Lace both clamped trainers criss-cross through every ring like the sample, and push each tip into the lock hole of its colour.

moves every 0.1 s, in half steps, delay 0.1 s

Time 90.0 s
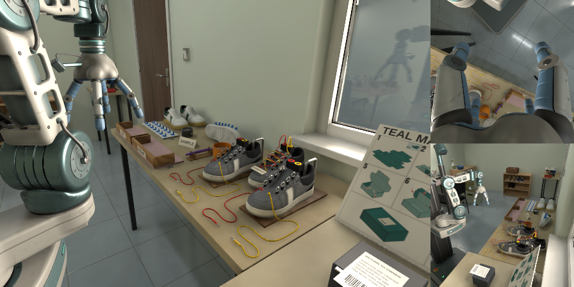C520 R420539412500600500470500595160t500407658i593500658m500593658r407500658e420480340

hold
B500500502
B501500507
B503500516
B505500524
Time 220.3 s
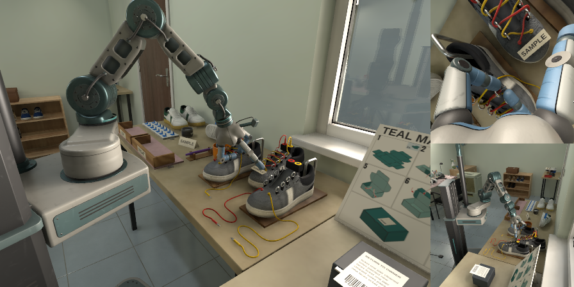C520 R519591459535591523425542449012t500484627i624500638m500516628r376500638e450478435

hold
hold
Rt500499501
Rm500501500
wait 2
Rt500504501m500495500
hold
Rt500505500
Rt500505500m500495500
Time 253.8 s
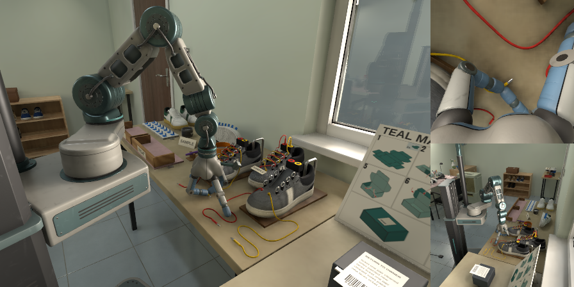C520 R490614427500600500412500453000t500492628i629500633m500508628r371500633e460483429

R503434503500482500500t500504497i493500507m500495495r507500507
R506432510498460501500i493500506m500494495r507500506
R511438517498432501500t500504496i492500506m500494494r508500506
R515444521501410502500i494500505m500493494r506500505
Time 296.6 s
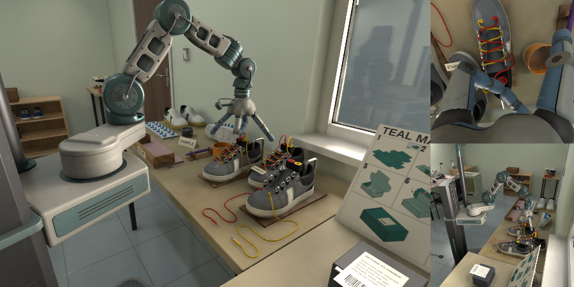C520 R522577474501600500536500593000t500492626i617500644m500509627r382500644e465476449

R498524501
Rt500505497i498500502m500491495r500500499
Rm500490495r504500503
R497524500t500506497i498500502r503500502
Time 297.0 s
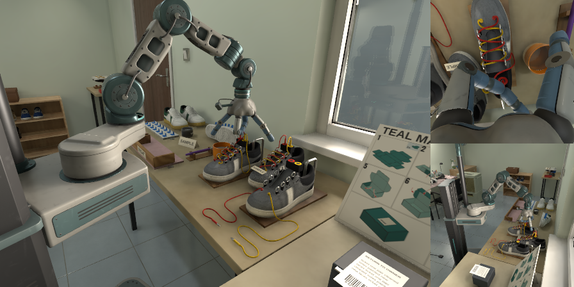C520 R522577474501600500536499593000t500492626i614500646m500509626r383500644e465476449

hold
Rt500507497i499500500m500489494r503500502
Rt500506498i501500499m500491495r501500501
R498520501t500501500i506500495m500497498r497500498
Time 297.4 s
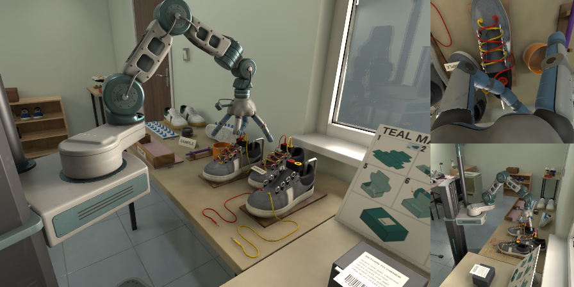C520 R522577474501600501536499593000t500492625i612500648m500509625r386500646e465476449

R498516501t500494502i510500492m500504501r490500493
R498512501t500492502i510500492m500507502r489500492
R498504501t500491503m500508503
R500490500t500495502m500506503
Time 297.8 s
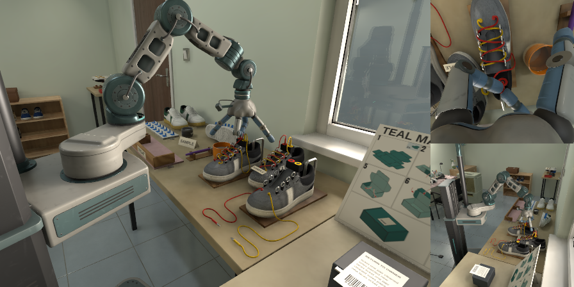C520 R522579474500600500536500593006t500487626i621500641m500512625r379500641e465476449

R502482499t500499501m500502501
R502480499t500501500
R503474500m500499500
R500468500
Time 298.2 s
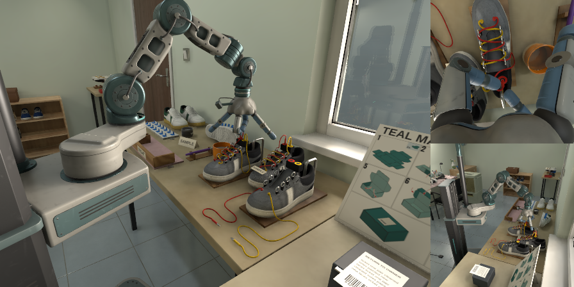C520 R522576474500600500536500593015t500483628i624500638m500517628r376500638e464475448

R500470500
R500480500
R501490502
hold
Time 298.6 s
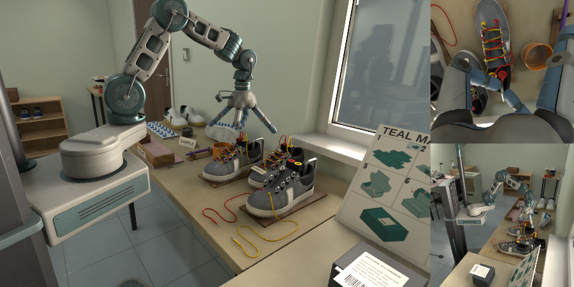C520 R522570474500600500536500593013t500484628i624500638m500516628r376500638e463473448

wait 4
Ri502500498r498500498
hold
hold
Ri502500498r498500498
hold
hold
Ri502500498r498500498
hold
hold
R497498484500504500500i502500498r498500498
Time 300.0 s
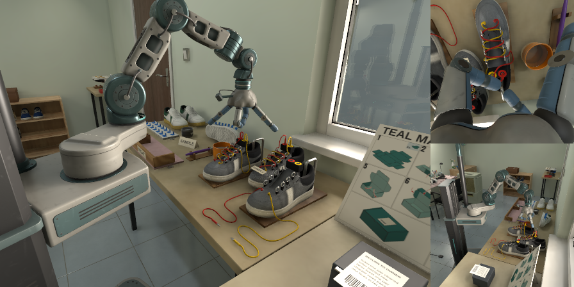C520 R522569475500600500536500593013t500484628i628500635m500516628r373500635e463473448

R496496464500506500500
R494494437500510500500
R492492413500514500500i502500498r498500498e480486467
R490490391500518503500
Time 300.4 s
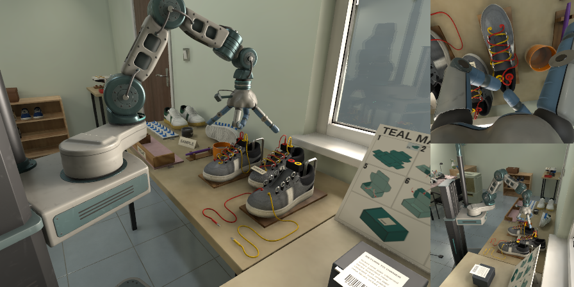C520 R521569467500600500540500592013t500484628i629500633m500516628r371500633e461471444

R488490380498520501500
R488490374500520500500i501500499r499500499
R487490375500520500500
R486498381498520501500
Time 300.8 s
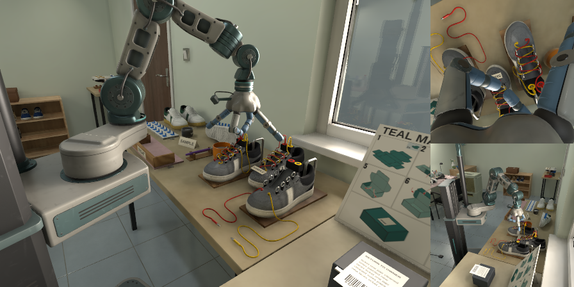C520 R519567446500600500551500586013t500484628i630500632m500516628r370500632e456467435

R489510387498518501500
R491526393498518501500
R490540398498516501500
R490552404498516501500
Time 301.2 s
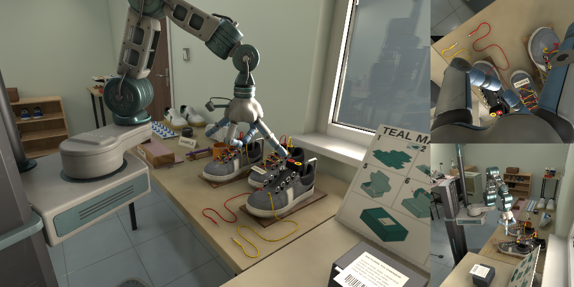C520 R516569418500600501564500577013t500484628i631500631m500516628r369500631e456466427

R491558406497516500500
R490560407499516498500
R490560407500516500500
R490560407500514500500e542526444
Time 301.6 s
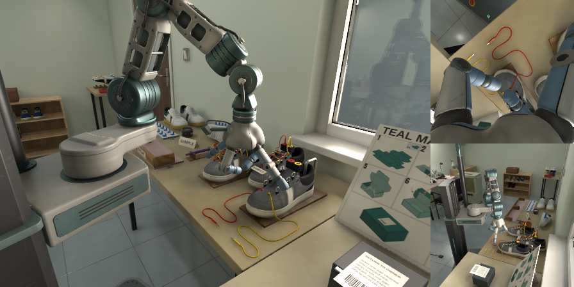C520 R514579400500600500571500570013t500484628i631500631m500516628r369500631e464468418

R490558407497514500500
R490552414497514500500
R494546424499514498500
R495536444499510498500
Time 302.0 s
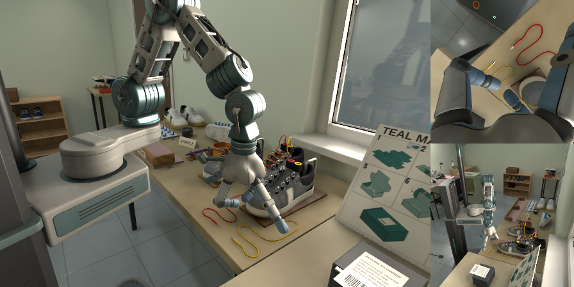C520 R512593378499600500579500561013t500484628i631500631m500516628r369500631e473474404

R494522465
R497508484
R500502497500502500500
hold
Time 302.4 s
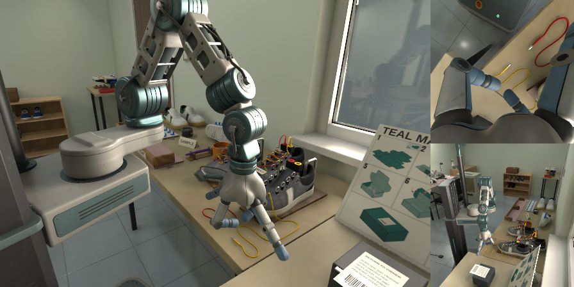C520 R511599369500600500582500558013t500484628i631500631m500516628r369500631e476477398

hold
R500500500
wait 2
R500516500
R500536500500498500500
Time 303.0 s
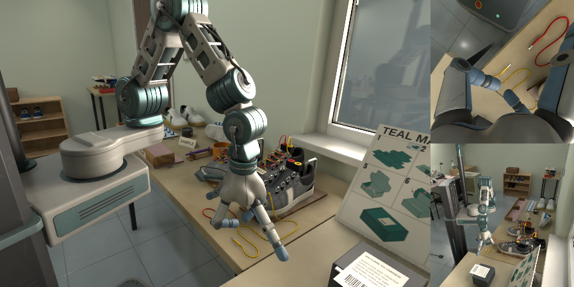C520 R511599369500600500582500557013t500484628i631500631m500516628r369500631e477477398

R500556500
R500568500500498500500
R500560500
R500542500
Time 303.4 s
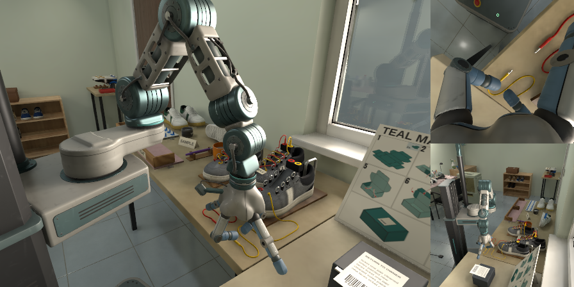C520 R511610369499600500581500558013t500484628i631500631m500516628r369500631e482483393

R500526500
R500516500
R500512500
Rr501500501
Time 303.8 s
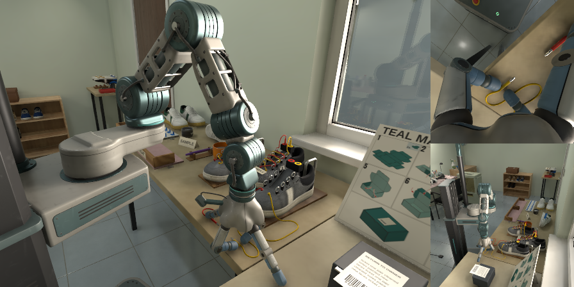C520 R511615369500600501581500558013t500484628i633500629m500516628r368500630e485487390

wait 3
Rt500505500i492500509m500495500r508500509
hold
Rt500505500m500495500
Rt500505500m500495500
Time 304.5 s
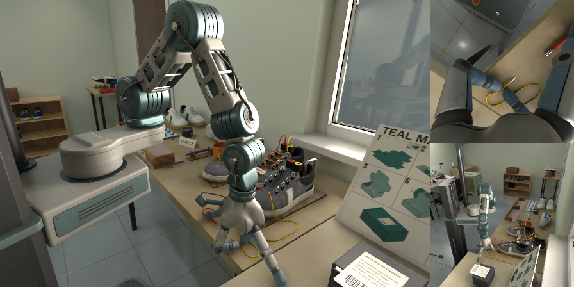C520 R511615369500600500581500558006t500487628i632500630m500513628r368500630e485487391

Rt500505500m500495500
Rt500505500m500495500
R498508501t500501499m500498499
R498502501t500503497m500496496
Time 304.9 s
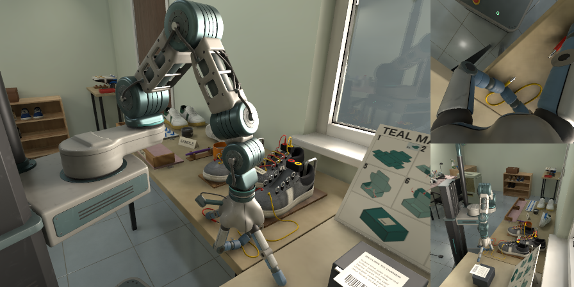C520 R511615369500600500581500558000t500492628i632500630m500508628r369500631e485487391

R500490503
R500470503r507500507
R502450506499500498500i493500507m500495496r507500507
R506430513500502497500t500504497i493500507r506500506
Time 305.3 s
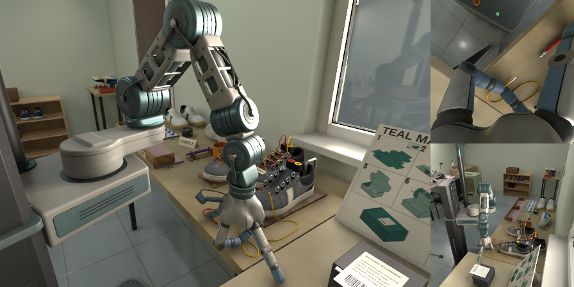C520 R511612369500600500581500558000t500492628i626500636m500508628r374500636e483485392

R518422534504504492500i493500507m500494495r507500506
R533426561507508486500t500504496i493500506r507500506
R544432580510512481500i494500505m500493494r506500505
R549436589512514480500t500505495m500492493r506500504
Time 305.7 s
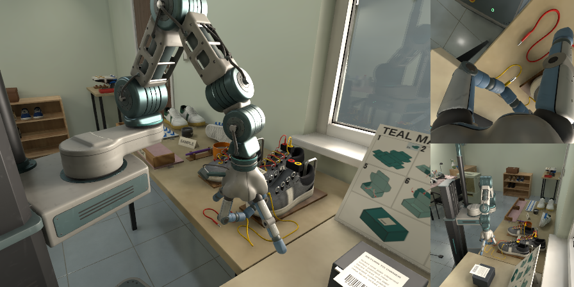C520 R515597376506600502583494555000t500493628i618500643m500508628r382500643e475475401

R555452584513514478500i496500503r503500503
R566478575512516477500m500492492r503500502
R567502561512516480500t500506495i497500502m500491492r506500504
R560520546510516484500i496500503m500491491r504500503
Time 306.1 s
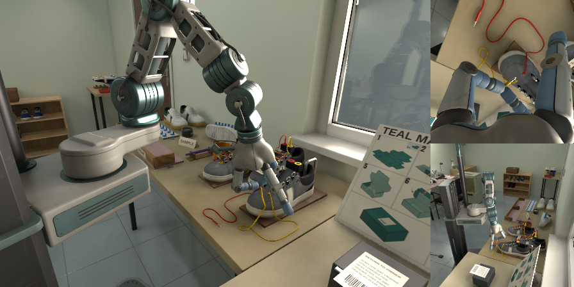C520 R528587394522597508586476545000t500493628i613500647m500508628r387500647e469471410

R545530532507514489500t500506494i495500503m500490491r505500503e527528504
R529534522505510493500e526528499
R514528514503506497500
R508520506502504499500i495500503r504500502
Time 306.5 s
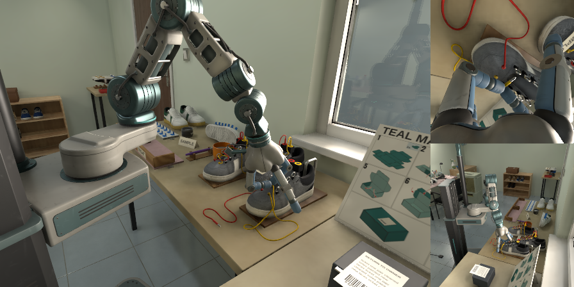C520 R538592403531595511588467534000t500493628i608500650m500508628r393500651e474475411

R504510502i494500503r505500503
hold
Ri496500502r504500502
Ri495500502r502500501
